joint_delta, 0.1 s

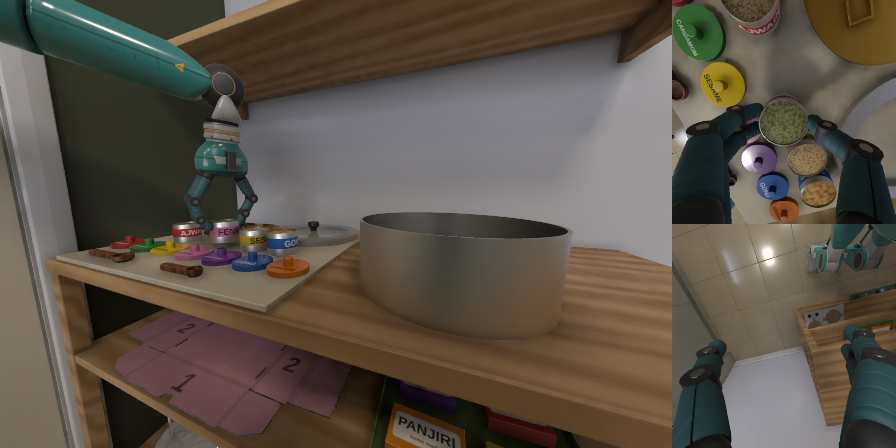R joints 128 128 -57 135 133 -111 -44, 247 -363 221, 0 1 -100, 0 100 1, 126, tips 0 -75 146, 12 74 147, -12 74 147. L joints 92 116 -67 116 -82 82 15, 406 484 61, 2 15 -99, 99 -17 0, 46, tips 0 33 145, 12 -30 146, -12 -31 146. Torso joints 360. Base. Head 34 9. Camera 169 53 121, 82 56 -15, 57 -83 0

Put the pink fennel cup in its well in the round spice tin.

L522501539488524557493485t500484496i500512497m500513497 B500500500
